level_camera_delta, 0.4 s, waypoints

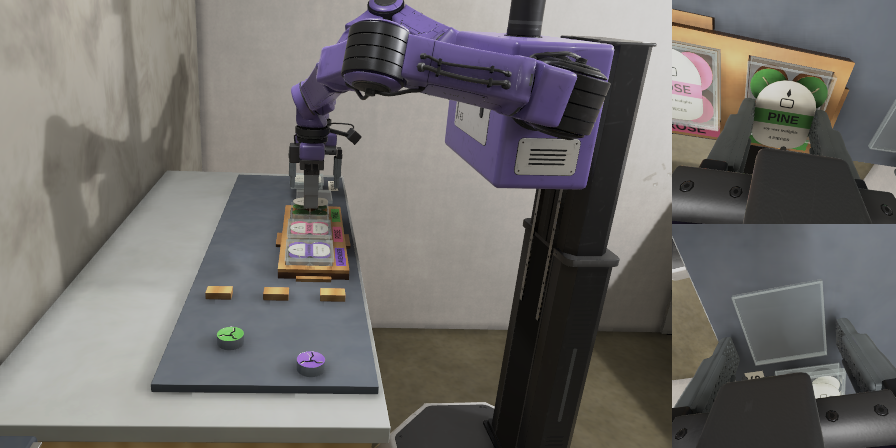R -34 402 1333, 0 100 0, -100 0 -6, 94. L -37 386 1162, 0 100 0, -5 0 100, 53. Base. Camera 454, 2 36 93, 100 -4 0

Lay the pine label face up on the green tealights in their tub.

R500500499 L499502501501500501499 B500500500
